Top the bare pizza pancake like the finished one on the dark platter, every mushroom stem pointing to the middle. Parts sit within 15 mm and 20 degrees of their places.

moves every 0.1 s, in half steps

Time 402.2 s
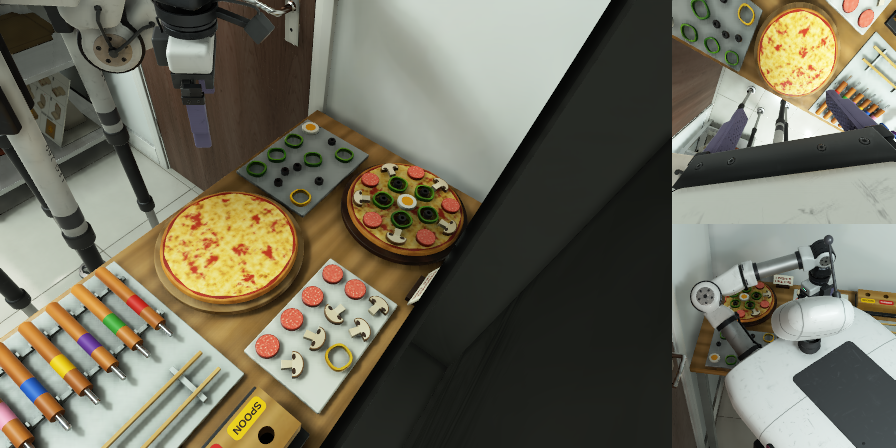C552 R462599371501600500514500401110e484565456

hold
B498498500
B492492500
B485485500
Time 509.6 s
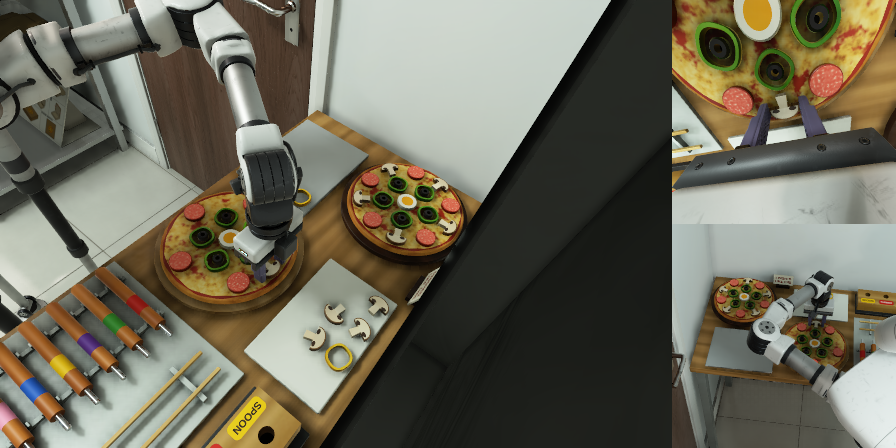C552 R487660345500600500561500579041e450590427

hold
hold
hold
R500486500
R503472496
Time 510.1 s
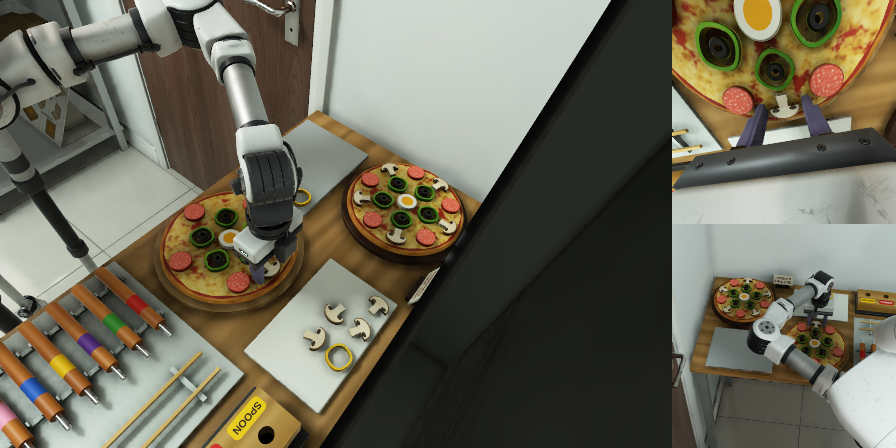C552 R487660345500600500561500579048e450590427

R519468475500494500500
R536474451500488500500
R553484427502484500500
R564494413502480500500
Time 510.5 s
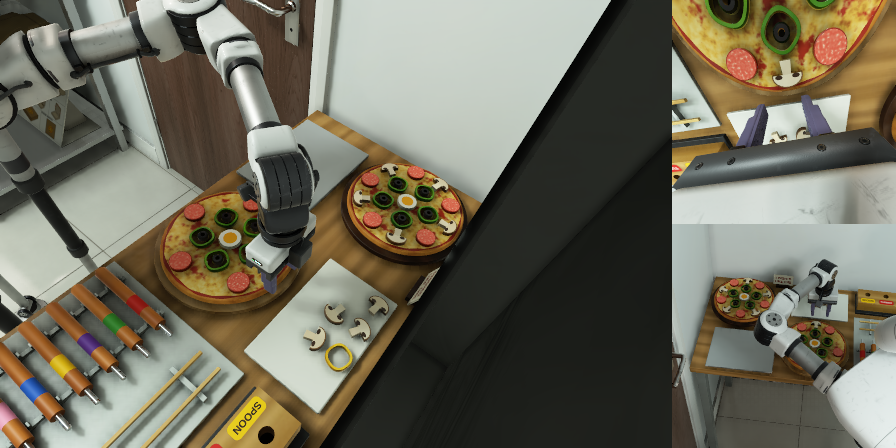C552 R493654338500600499556500583048e455588417

R564510413500476500500
R559522422500476500500
R545530440500482500500
R531530458500486498500
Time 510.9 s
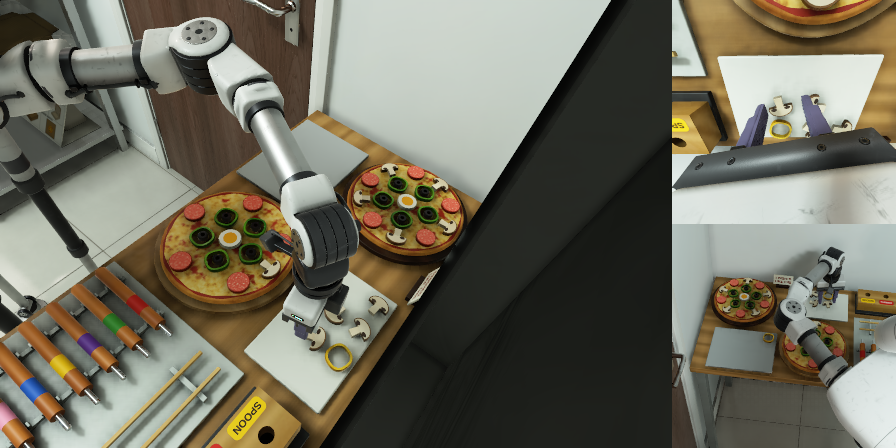C552 R507657319499600500540500591048e460592396

R516522480
R505508493
hold
hold
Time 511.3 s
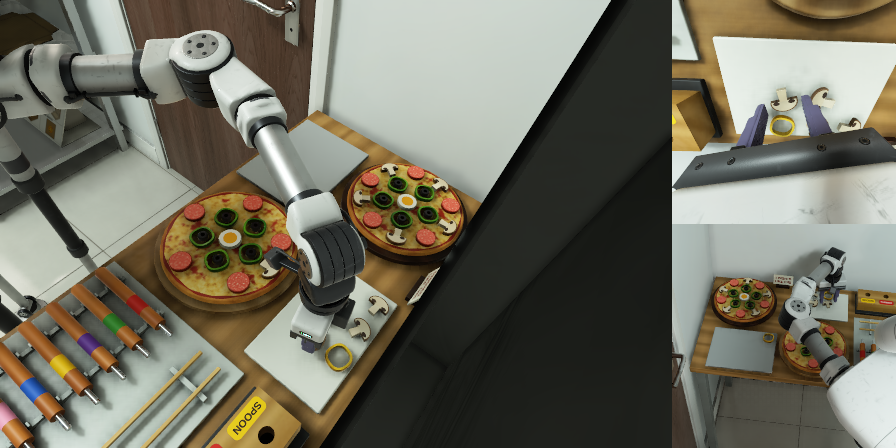C552 R509659316500600500537500593048e461594393

R502514500
R504528498
R502528498
R500520498500500500492
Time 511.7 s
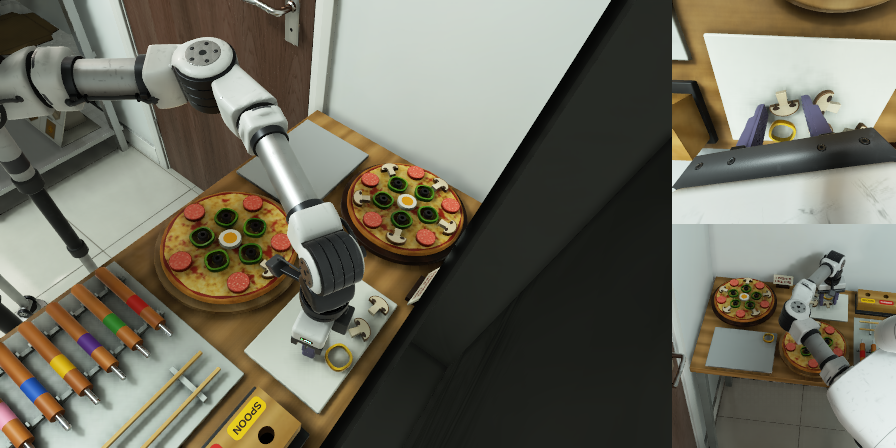C552 R509664316500600500537500593048e461596392

R500510500
R500506500
hold
hold
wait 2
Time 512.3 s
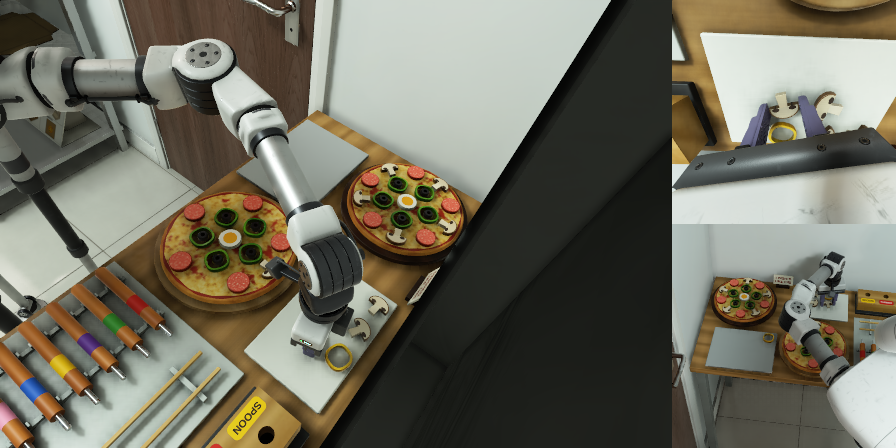C552 R509665316500600500537500593040e461597392

R500488500
R498472502500502500500
R489454505500518500500
R471446512500538500500
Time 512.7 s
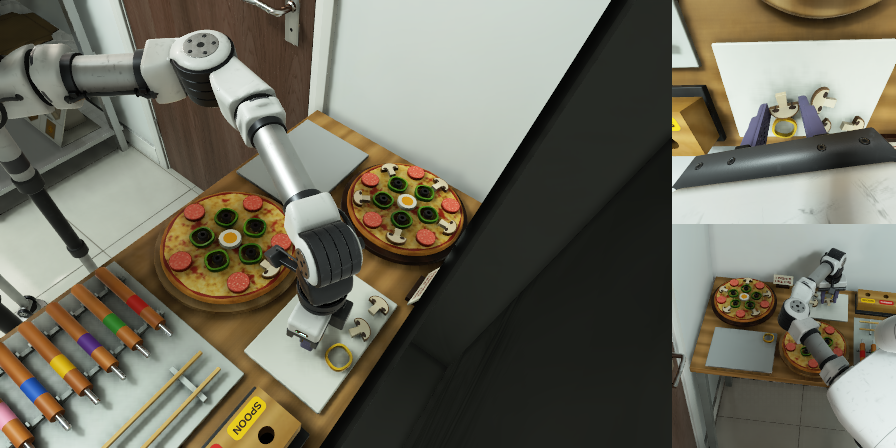C552 R508660316500600500542500591040e461594394

R442452523500558500500
R420464534498572500500
R406482540498580502500
R400494541500582502500
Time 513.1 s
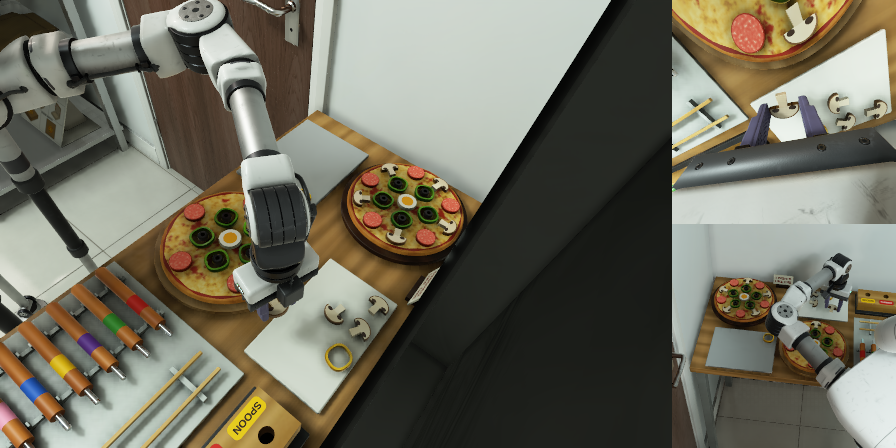C552 R492652323500600499581500559040e458589407

R400500541500580500500
R400500541500580500500
R406504540500580502500e481512557
R414506535500578502500
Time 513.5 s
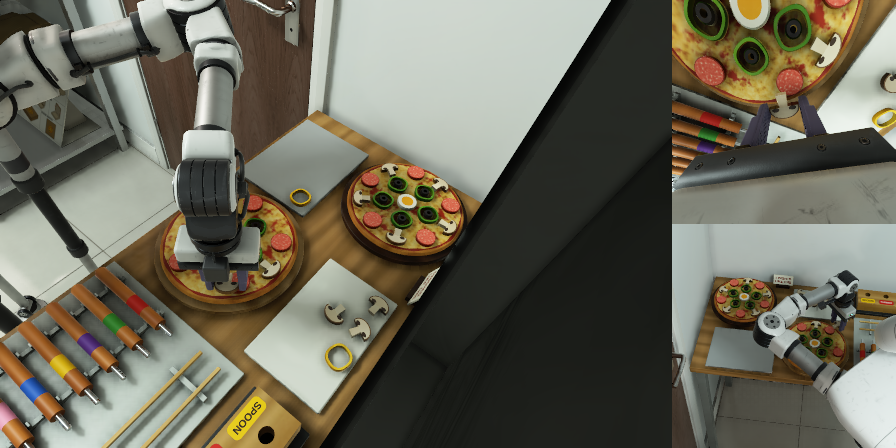C552 R469652333501600500600499496040e453589421

R431510529500564502500
R448510521500546502500
R471508512500524502500
R490504503500508502500
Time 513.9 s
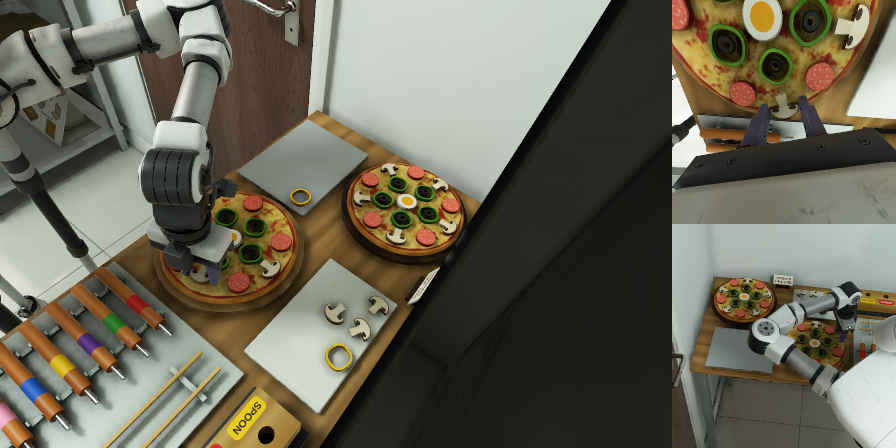C552 R460654337501600500595499468040e451591427

hold
hold
R500514498
R500528498500502500500
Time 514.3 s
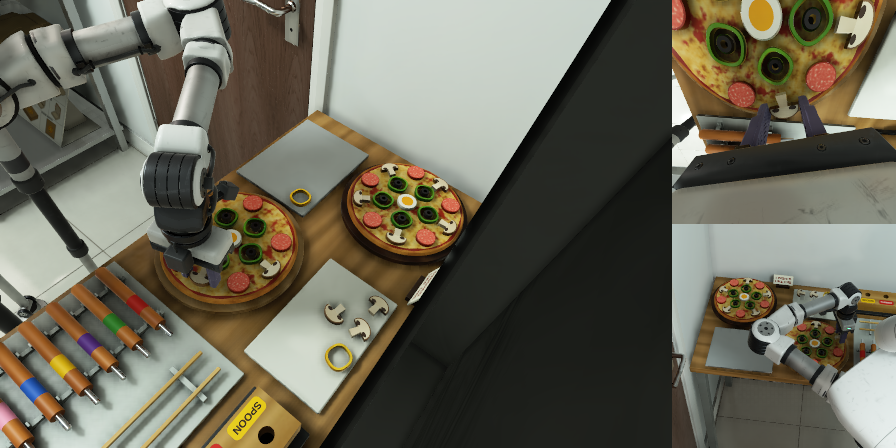C552 R460656336500600500595500467040e451591427

R500530498
R500522500500502500508
R498512500
R500504500
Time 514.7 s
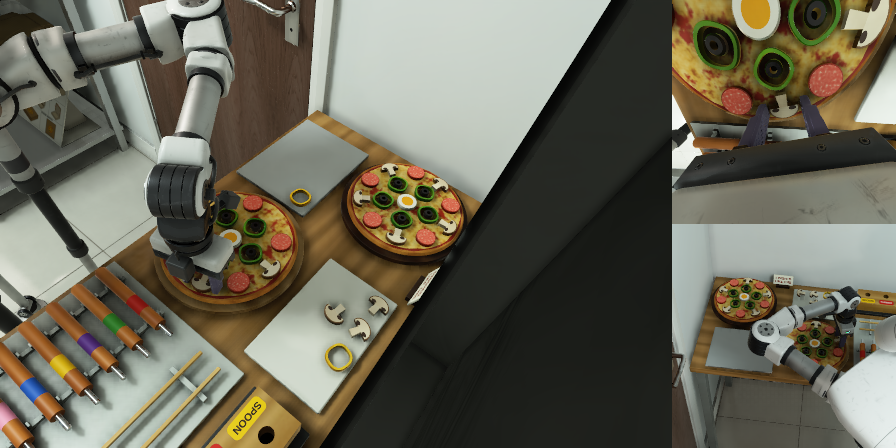C552 R460660336500600500594500466049e452594427

hold
hold
R500500500
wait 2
R500486500
R504474500
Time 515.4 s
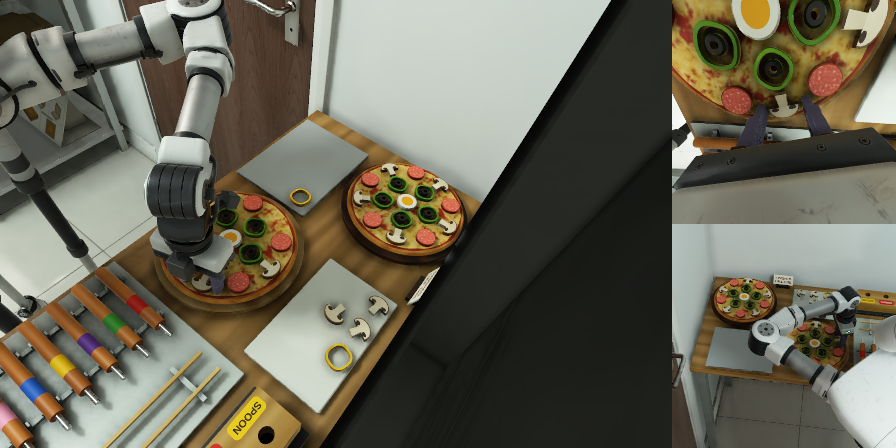C552 R460660336500600500594500466048e452593427

R528468495500508500500
R555472487500516500500
R582482480500526500500
R600492477500534500500
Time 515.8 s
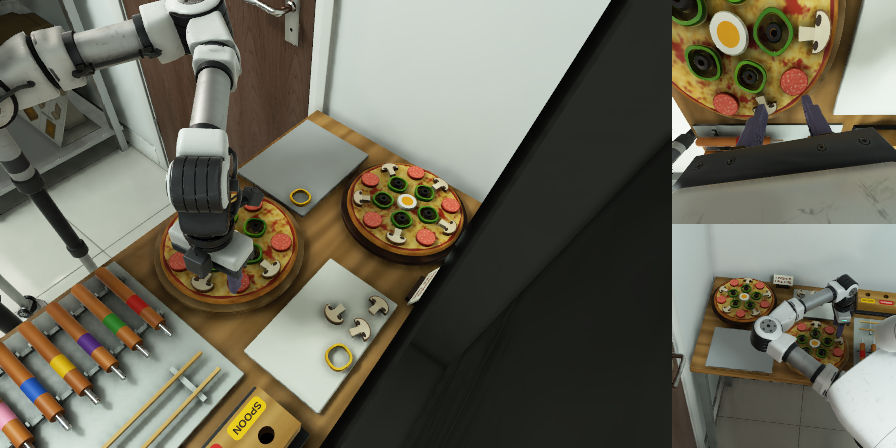C552 R471653334500600500590500456048e453592423

R608498476500536500500
R608502474500536500500
R608502474500536500500
R610502474500536498500
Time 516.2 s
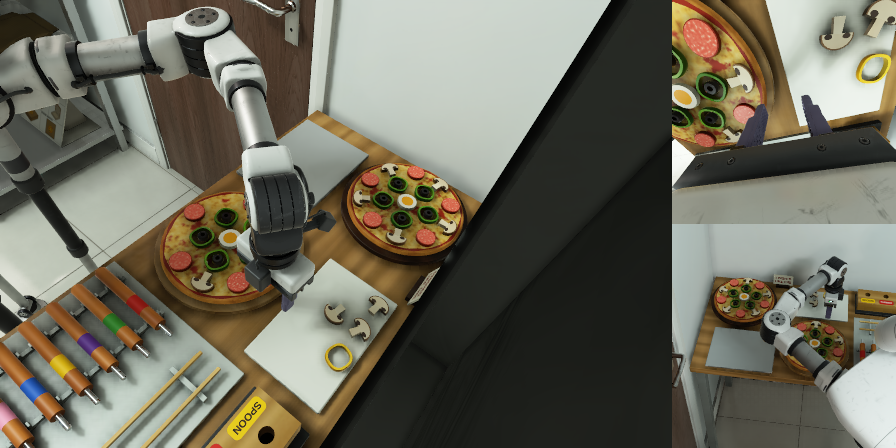C552 R494653328499600500575501433048e458595411

R610502474500538498500
R608504474500538498500
R602514477498536498500
R590524481500534498500
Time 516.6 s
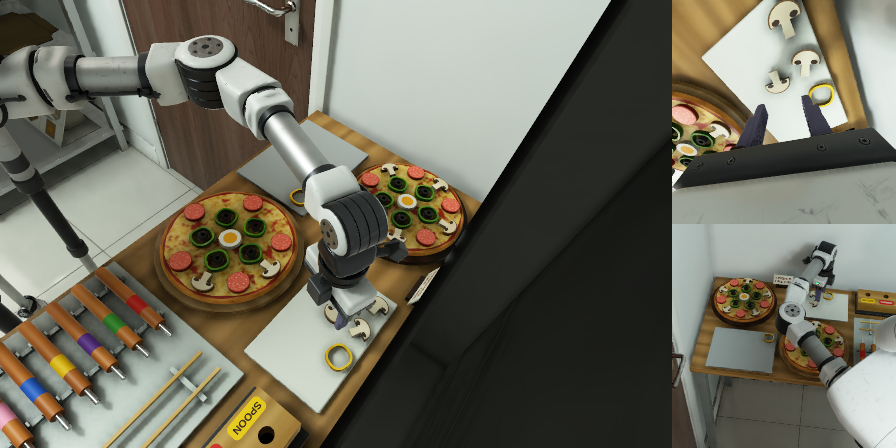C552 R517654323499600500554500416048e461598394

R570530483500530498500
R549530488500522498500
R526520495
R508508499500504498500
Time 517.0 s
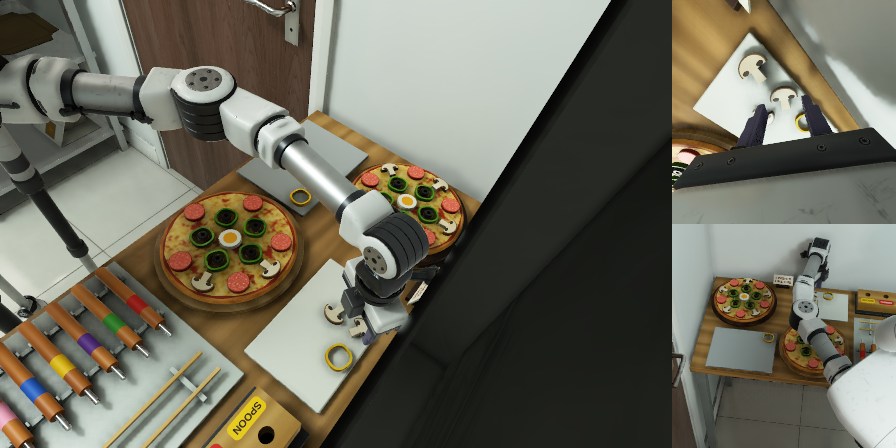C552 R528659320499600500540500408048e462602382

hold
hold
R502514500
R504528501
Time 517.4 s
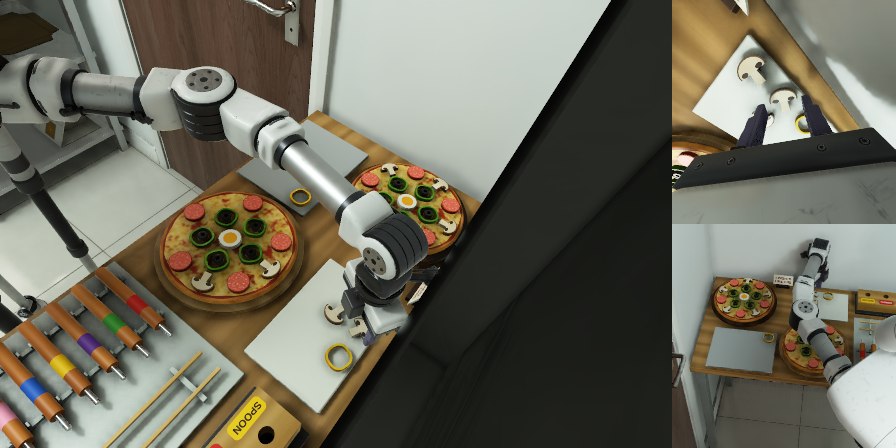C552 R528660320500600500539500408048e462602383

R502528502
R500518502500500500491
R500510500
R500506500
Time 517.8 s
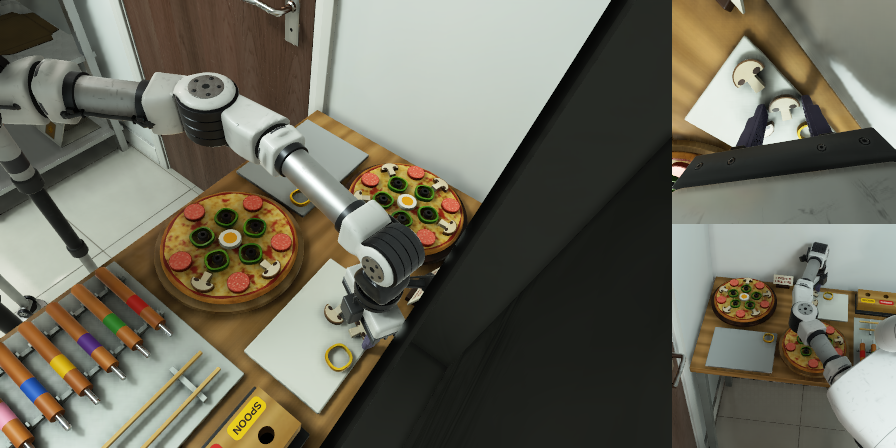C552 R528665320500600500539500408048e462605382

hold
hold
hold
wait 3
R500488500
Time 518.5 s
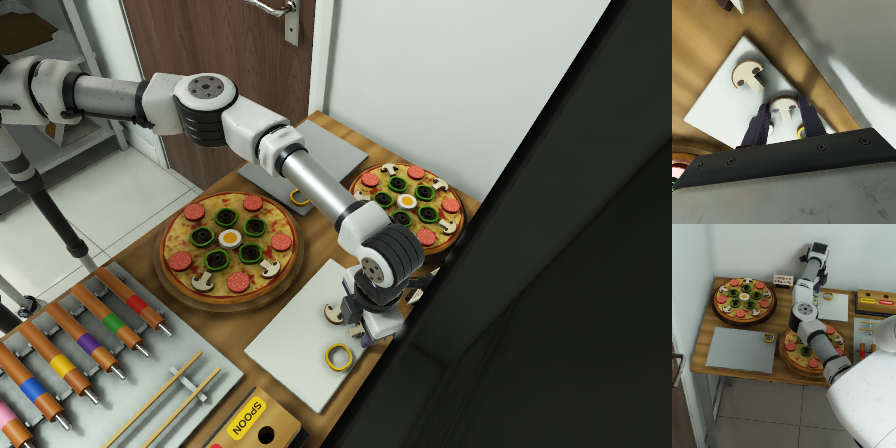C552 R528665320500600500539500408040e462605383

R500472502
R491454511500498500500
R479444527500494500500
R460450553500492500500
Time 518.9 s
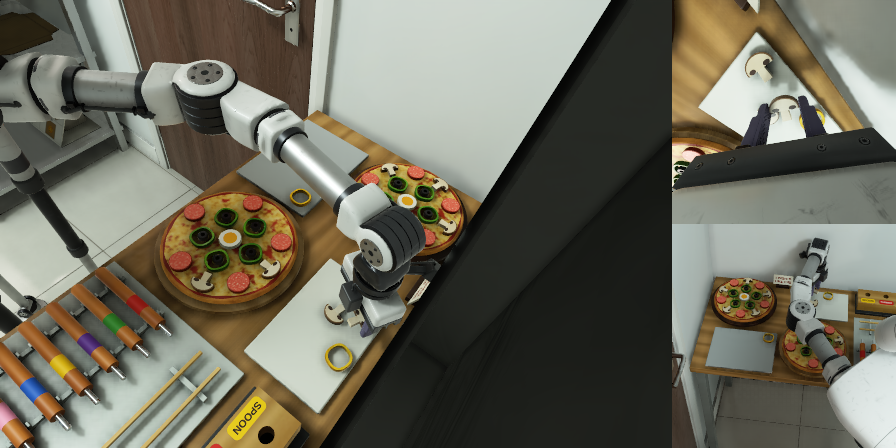C552 R526657323500600500541500409040e462600387

R445466573500492500500
R436484585500492502500
R432494587500490502500
R431500589500490502500
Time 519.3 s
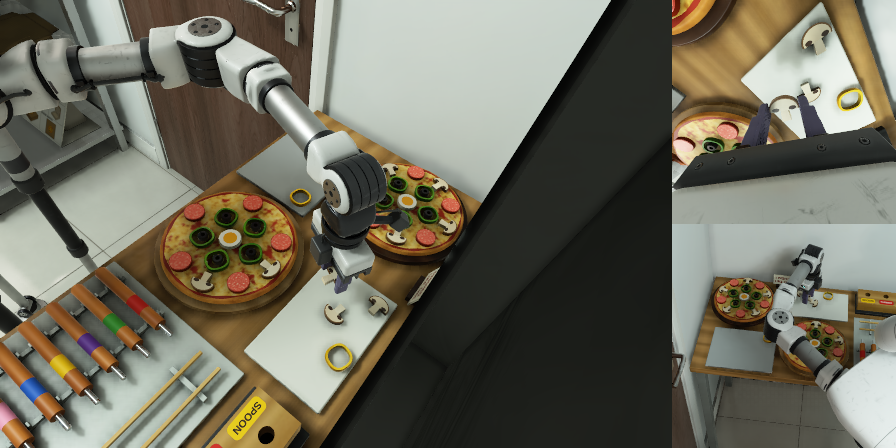C552 R513652340500600500547500412040e458596412

R431500589500490502500
R433500589500492502500e452504601
R432500587500492500500e446506598
R436504583500490500500e443500588
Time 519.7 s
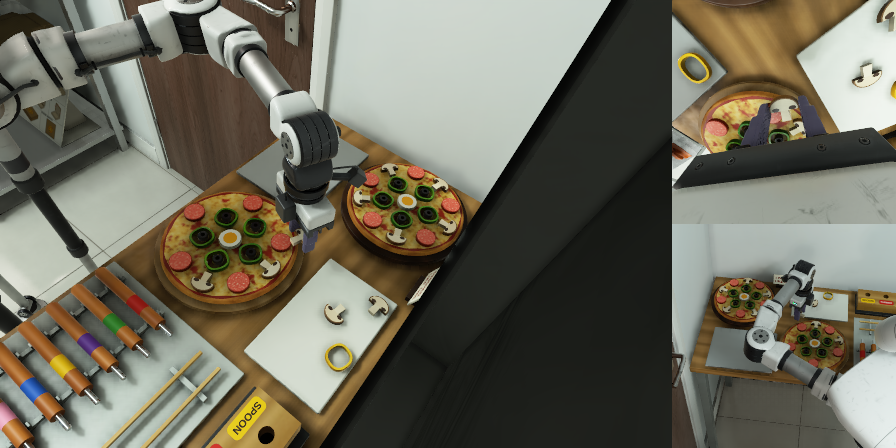C552 R501652357500600500551500414040e447596434

R441506576500490502500
R453510562500492502500
R467510544
R483508522500498502500
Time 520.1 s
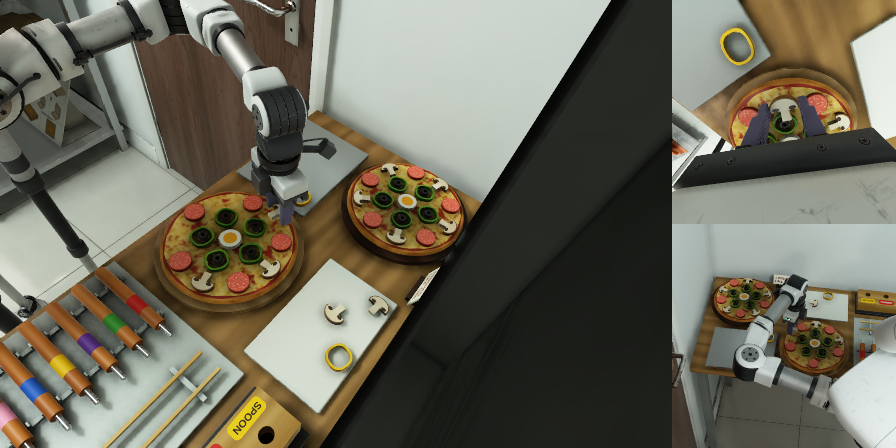C552 R489654373501600500557500418040e437596448

hold
R498500500
R500500500
R500502502
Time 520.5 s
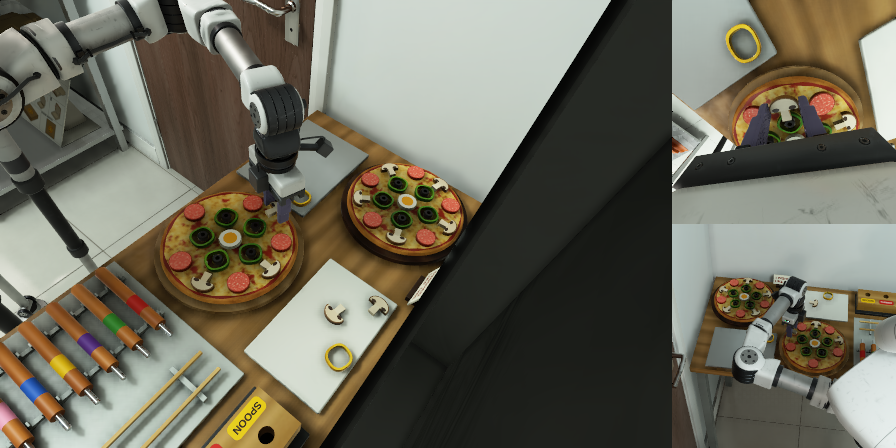C552 R488654374500600500557500418040e436596448

R500516500500502500500
R500528500500504500500
R500528500
R500522500500502500508
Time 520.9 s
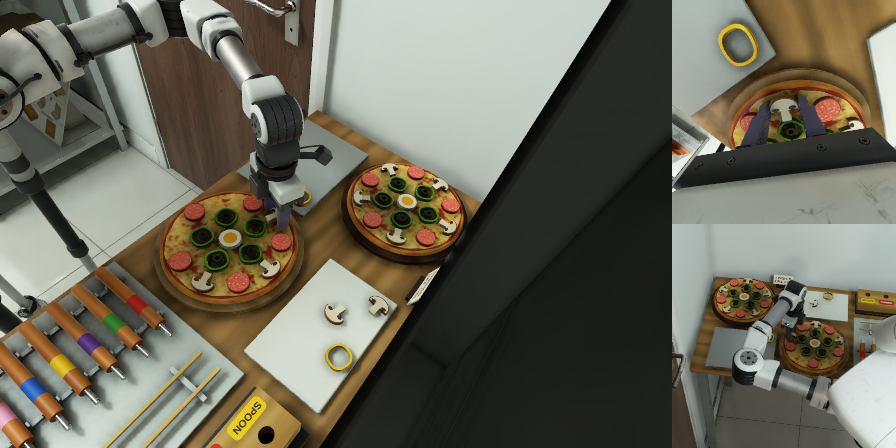C552 R488659374500600500556500417040e436598449

R500512500
hold
hold
hold
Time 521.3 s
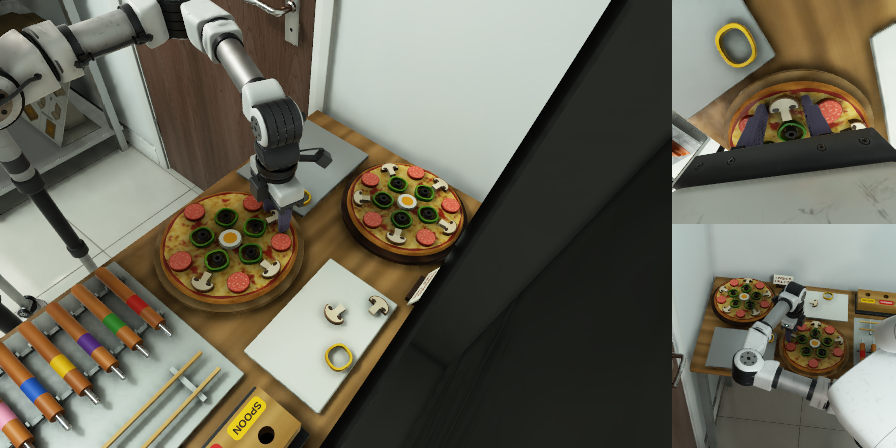C552 R488660374500600500555500417048e436599449

hold
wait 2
R500486500
R505472495
R526466479500498500500
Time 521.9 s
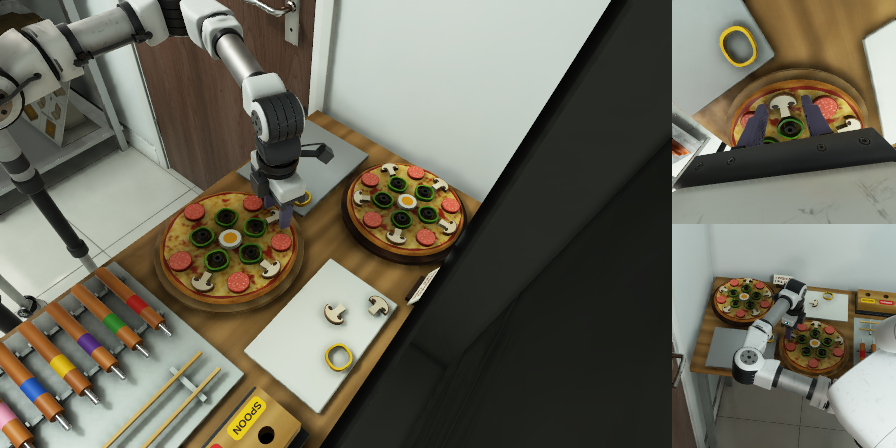C552 R489656373500600500556500417048e437598448

R549472458500496500500
R573484438500492500500
R586494427500492500500
R593500420500492500500
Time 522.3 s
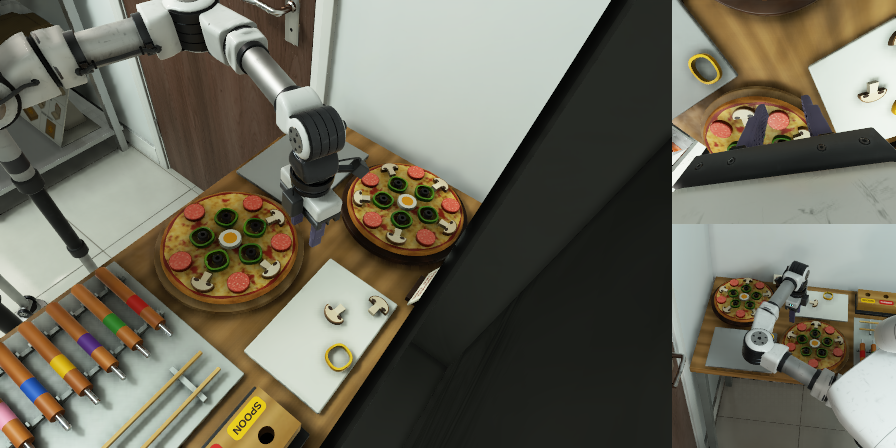C552 R505653359499600500560501420048e448596434

R594502418500492500500
R594502418500492498500
R593502420500492498500
R588512426500490498500
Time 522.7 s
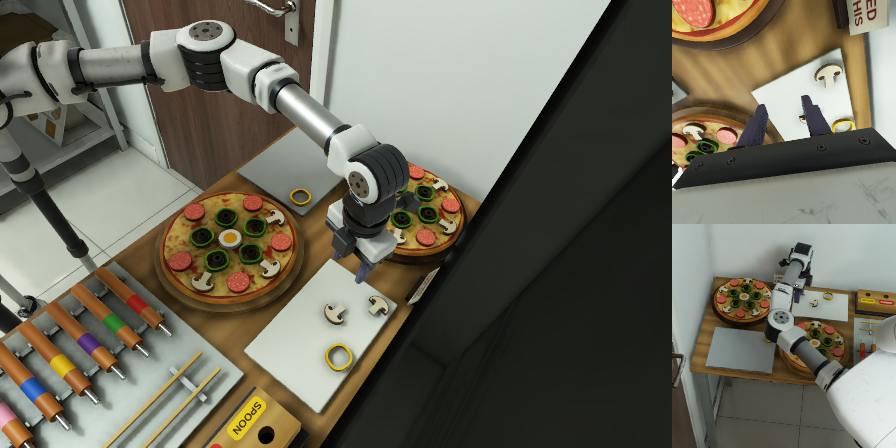C552 R525653342499600500565501424048e459597408

R578522434500492498500
R562530448500494498500
R542532464502494498500
R522522483
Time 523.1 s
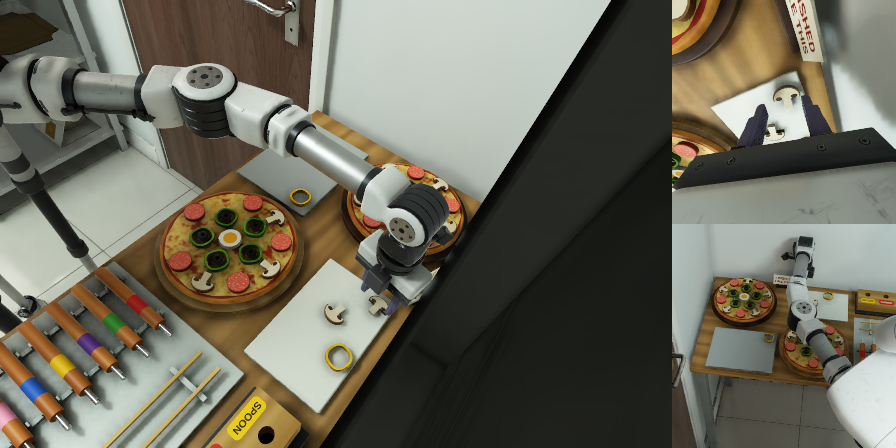C552 R536659332499600500568501427048e462602384

hold
hold
hold
R502514502
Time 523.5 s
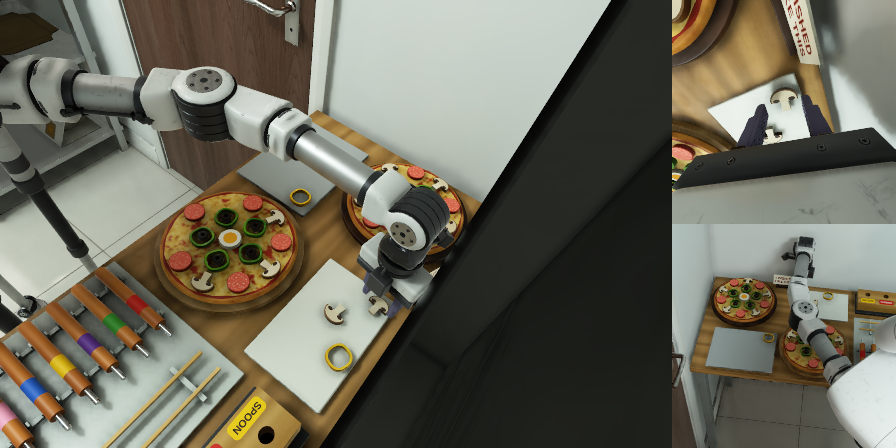C552 R537659332500600500568500427048e462602383

R502528504
R502528502
R502518500500500500492
R500510500
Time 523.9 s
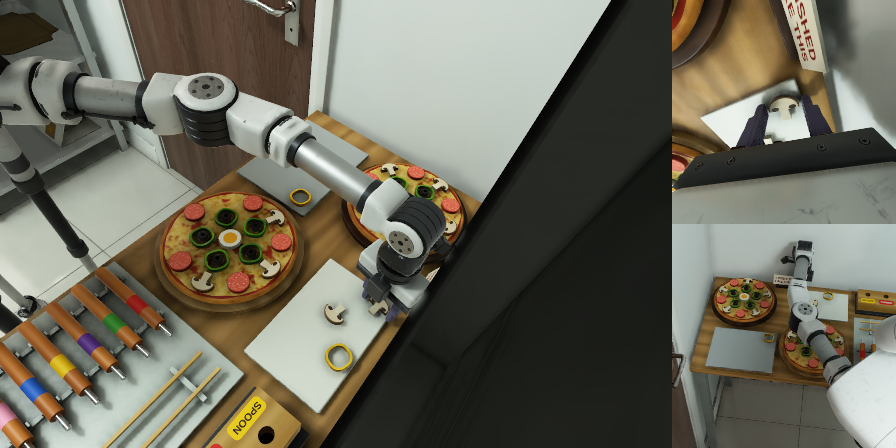C552 R537664332500600500568500427047e462605383

hold
R500502500
hold
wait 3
R500488500
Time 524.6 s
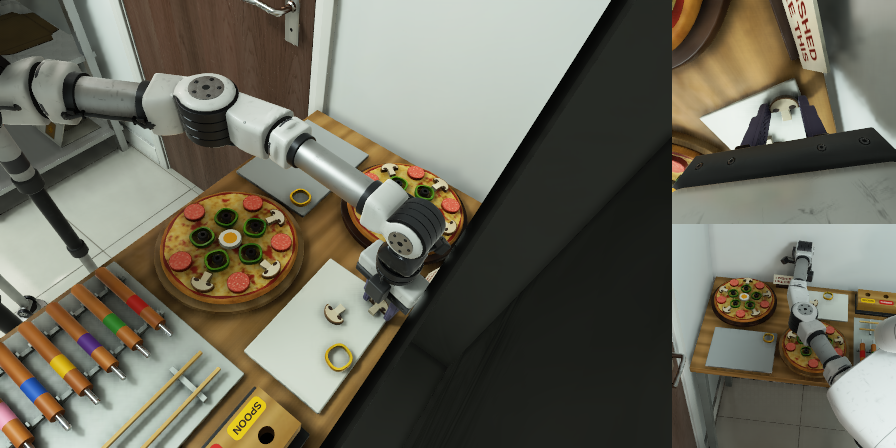C552 R537665332500600500568500427040e462605383

R496470502
R483448512500490500500
R465440525500480500500
R437454544500472500500
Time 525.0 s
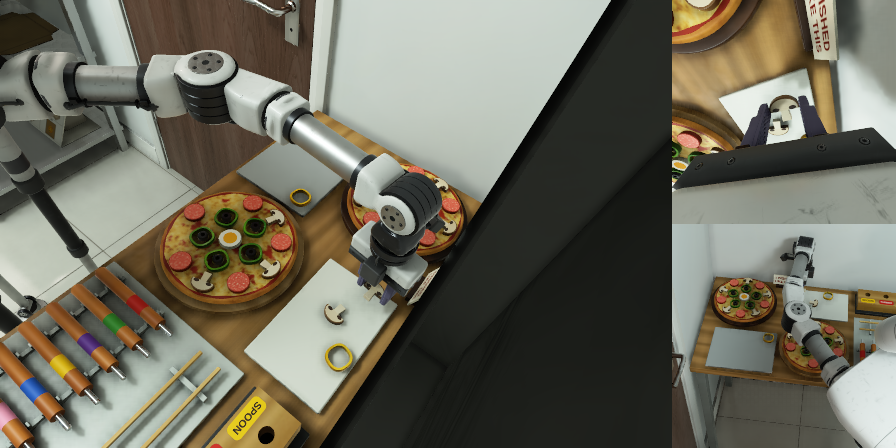C552 R532654336500600500575500434040e462600390

R413472559500464500500
R400486569500460500500
R394494570500458500500
R392500570500458502500
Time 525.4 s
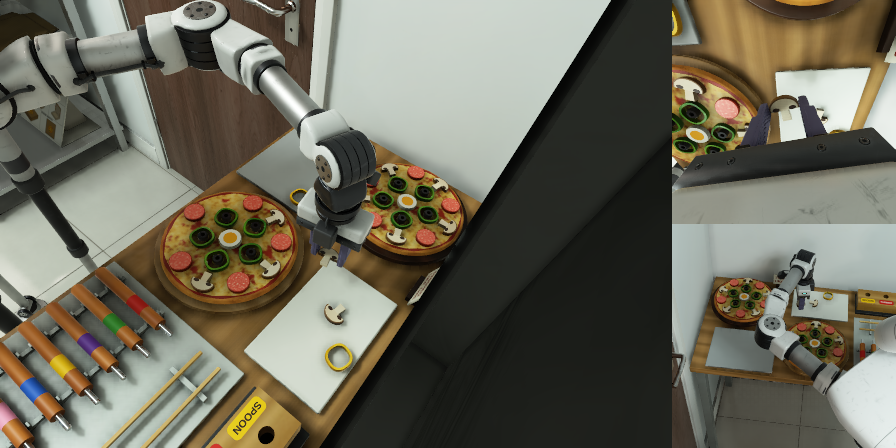C552 R513652348501600500589499455040e455595419

R392500570498458502500
R392500572498458502500e438494603
R394500572500458502500
R394500570500458502500
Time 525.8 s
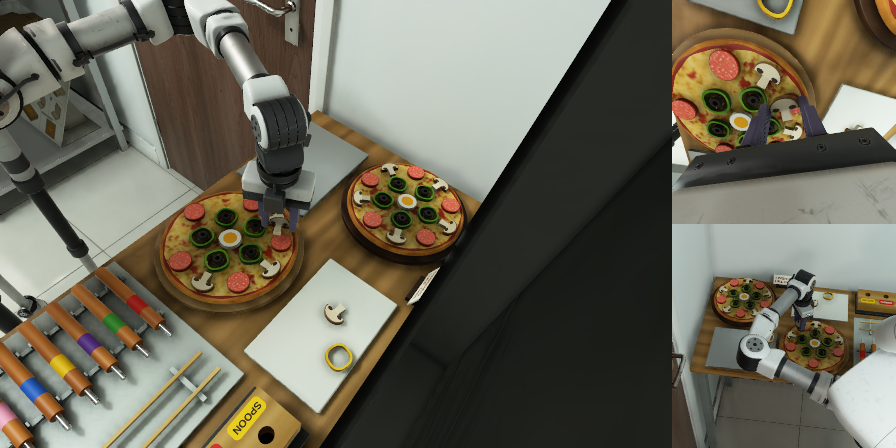C552 R487652366501600500599499489040e442592441

R394500570500458502500
R398500567500458502500
R407504562500458502500
R424508550500466502500
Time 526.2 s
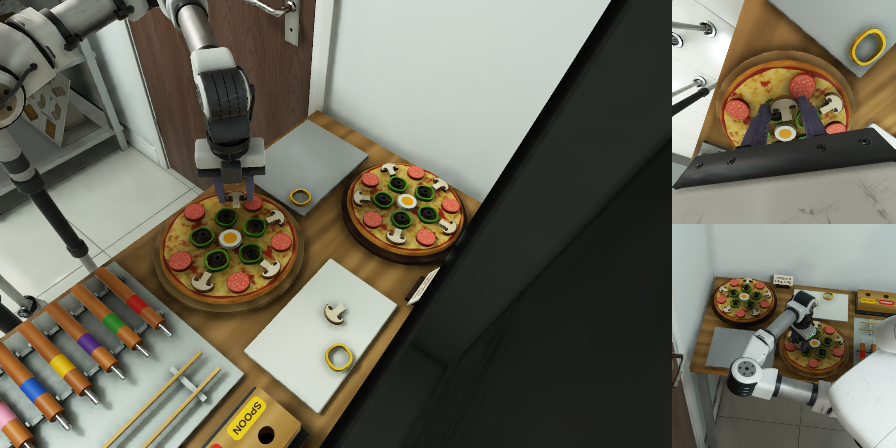C552 R468652378501600500599499516040e424589458

R444510537500476502500
R468508520500486502500
hold
hold
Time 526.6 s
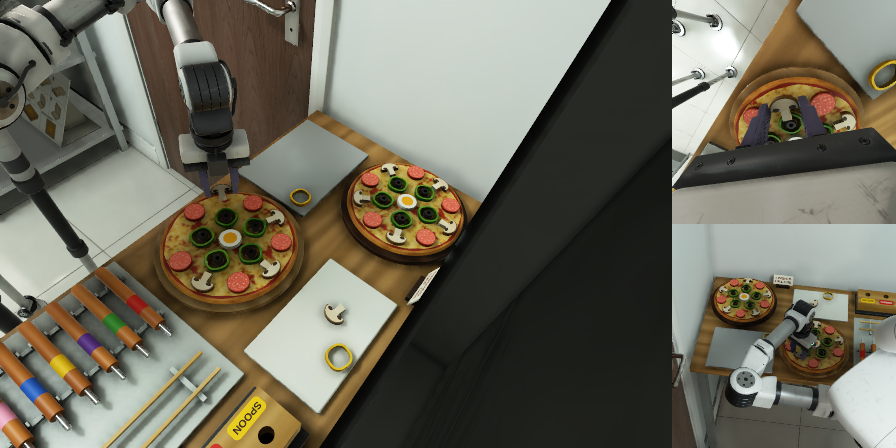C552 R461654383500600500596500527040e417589463

R500500500500500500500
hold
R500502500
R500514500
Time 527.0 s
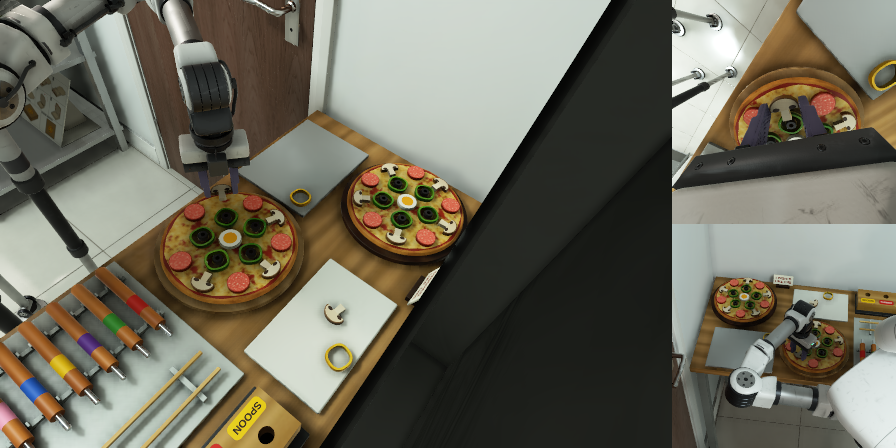C552 R461654383500600500596500528040e417589463

R500528500500502500500
R500530500
R500522500500502500508
R500512500
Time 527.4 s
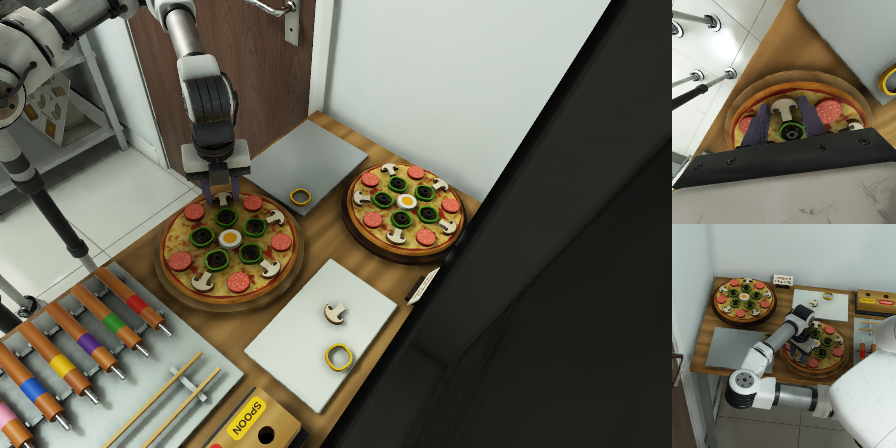C552 R461660383500600500596500526040e417592463

hold
R500502500
hold
hold
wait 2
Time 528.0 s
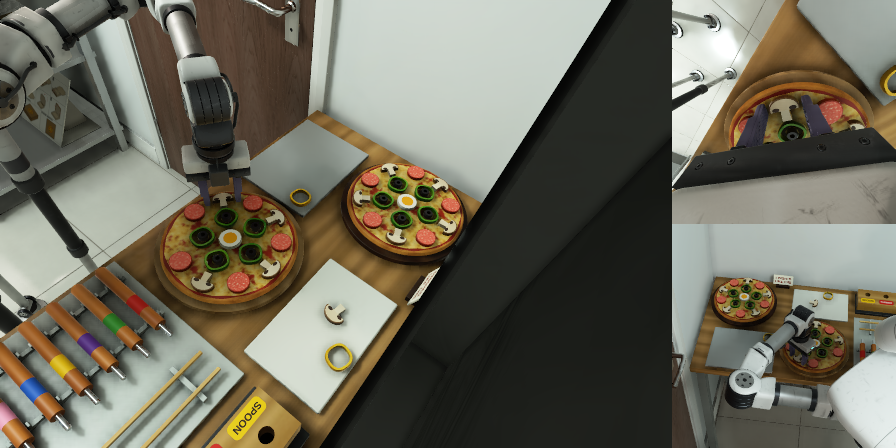C552 R460660383500600500597500526048e417592463

R500484500
R503470496500502500500
R523466477500510500500
R549472454500522500500
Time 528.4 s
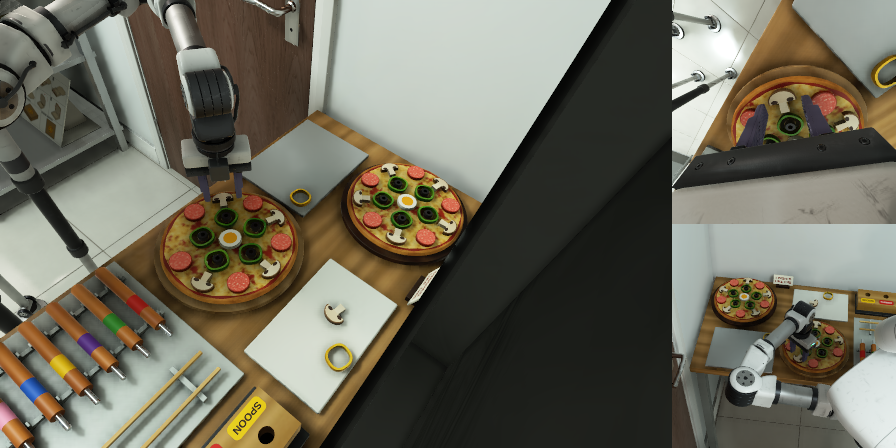C552 R461656383500600500597500525048e419590461

R570484431500534500500
R584494417500544500500
R590500412500548500500
R592500412500548500500
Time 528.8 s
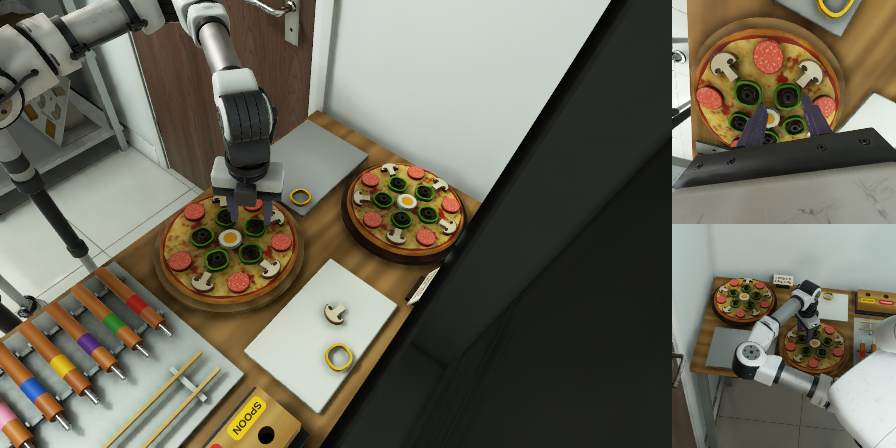C552 R477653367500600500600500498048e438591445

R592502412500548500500
R590502412498548498500
R590502412498548498500
R590504412500548498500
